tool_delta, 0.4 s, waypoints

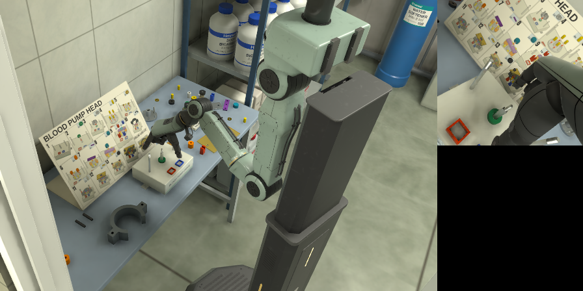R -105 1146 1188, -3 100 1, -98 -3 20, 82, tips 20 -12 148, 20 125 148, 8 52 90, -13 49 79. Base. Camera 1257, 7 68 73, 100 -10 0

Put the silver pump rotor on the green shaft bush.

R478501444501500504480t499516501i499488502m500500500r500499499 B500500500
